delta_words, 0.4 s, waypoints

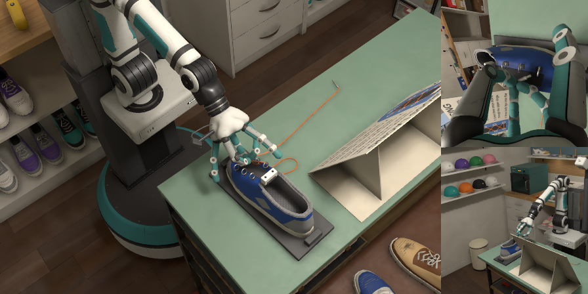R -10 997 660, 45 70 -56, 33 45 83, 2, tips 0 -8 133, 94 -31 143, 7 8 134, -5 6 133, -94 -30 142. Base. Camera 1114, -7 81 58, 100 8 0

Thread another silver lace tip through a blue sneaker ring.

R left 4 down 7 near 2 tipnear 1 cw 2 tipright 2 close 2t500503498i500500500m496496497r503498498l500500500 B500500500
